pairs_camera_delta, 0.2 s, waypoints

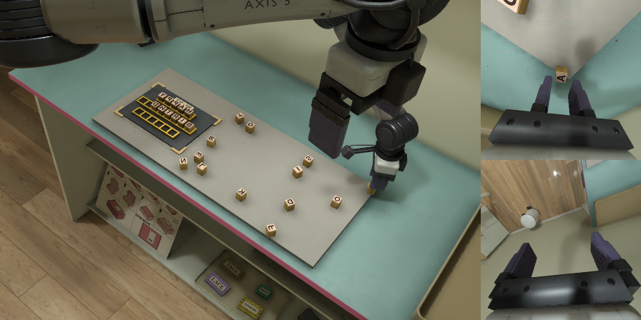R 128 -45 587, -6 67 74, 74 -46 48, 94. L 353 48 1365, -6 67 74, 19 -72 67, 31. Base. Camera 1082, 6 -67 -74

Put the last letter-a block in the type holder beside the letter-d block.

R: position x=+0 y=+0 z=+1 | L: position x=-1 y=+16 z=+18 rotation rx=+0.0 ry=+0.1 rz=+0.2 | base forward=+1 left=+0 turn_left=+0.0
